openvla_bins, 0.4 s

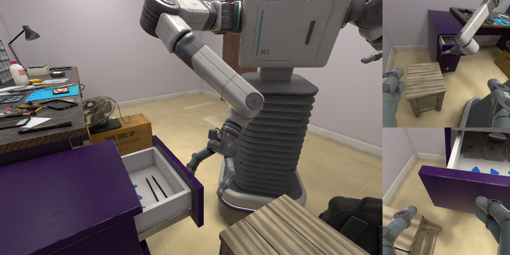R 38 149 516, -49 85 -18, -71 -27 65, 92, tips 0 -55 145, 12 53 146, -12 55 146. L 489 -146 424, -83 54 11, -21 -50 84, 126, tips 0 75 145, 12 -74 147, -12 -74 147. Camera 423, -3 -91 -42

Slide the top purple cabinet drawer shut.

72 144 99 121 125 134 189 128 128 128 128 129 128 128 128 128 128 128 128 128 128 128 255 128 128 128 128 128 128 128 128 128
